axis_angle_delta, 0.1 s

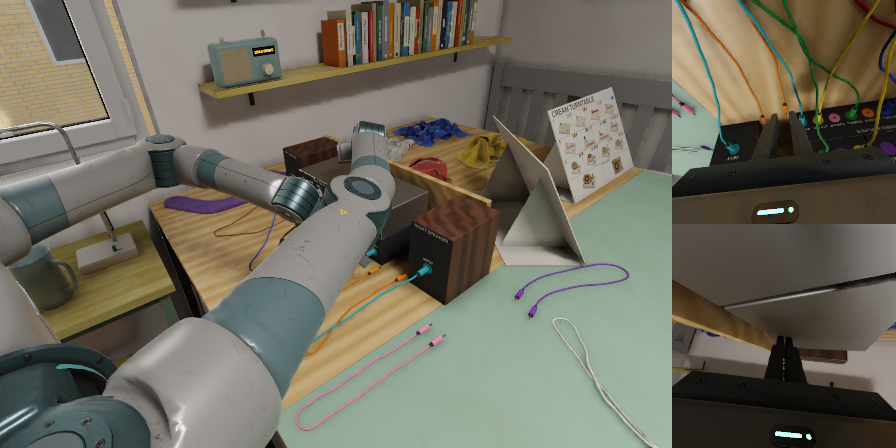R 966 122 175, 63 54 -56, -65 76 -1, 3. L 679 -58 69, 54 -20 -82, 35 94 0, 20. Base. Camera 98 -420 595, 69 50 -53, 56 -83 -7

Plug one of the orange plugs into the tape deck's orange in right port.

right position: 0.0 -0.1 -0.3; rotation: -0.48 0.88 -0.02 0.4; gripper: 0.7
left position: 2.0 -0.8 -3.2; rotation: -0.45 -0.85 -0.27 0.2
base: 0.0 0.0 0.0
